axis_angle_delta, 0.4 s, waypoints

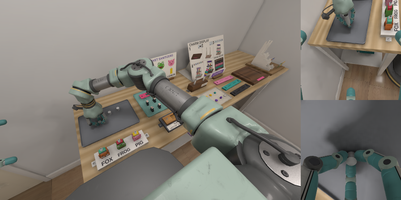R 556 23 22, 0 0 -100, 42 -91 0, 12, tips 0 -14 147, 13 7 147, -12 7 147. L 450 284 213, 28 -77 -57, -86 -47 21, 142, tips 0 82 147, 71 -41 147, -71 -41 147. Base. Camera 95 -38 577, 60 -36 -72, -51 -86 0

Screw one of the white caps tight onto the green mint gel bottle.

right position: -1.6 0.1 4.7; rotation: -0.01 0.01 1.00 17.0; gripper: 0.0; thumb: 0.0 1.3 -0.7; index: -1.7 -0.9 -1.0; middle: 1.7 -0.9 -1.0
left position: 0.0 0.0 0.0
base: 0.0 0.0 0.0
